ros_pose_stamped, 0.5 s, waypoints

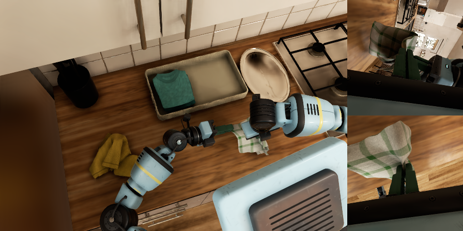R 489 -113 1054, 0 -25 -97, -1 -97 25, 4. L 544 -23 1049, 0 -98 -18, 0 -18 98, 2. Base. Camera 253 279 1944, 40 -13 -91, -29 -96 1
right_pose: {position: {x: 0.4892, y: -0.1134, z: 1.0537}, orientation: {x: 0.992, y: -0.005, z: -0.001, w: 0.129}}
right_gripper: {position: 0.0045}
left_pose: {position: {x: 0.5439, y: -0.0232, z: 1.0486}, orientation: {x: 0.768, y: 0.001, z: -0.001, w: 0.640}}
left_gripper: {position: 0.0020}
base: {forward: 0.0000, left: 0.0000, turn_left: 0.000}

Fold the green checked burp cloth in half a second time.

right_pose: {position: {x: 0.4888, y: -0.1134, z: 1.0587}, orientation: {x: 0.996, y: -0.002, z: -0.008, w: 0.086}}
right_gripper: {position: 0.0314}
left_pose: {position: {x: 0.5456, y: -0.0270, z: 1.0616}, orientation: {x: 0.777, y: 0.005, z: 0.000, w: 0.630}}
left_gripper: {position: 0.0000}
base: {forward: -0.0001, left: -0.0001, turn_left: 0.000}
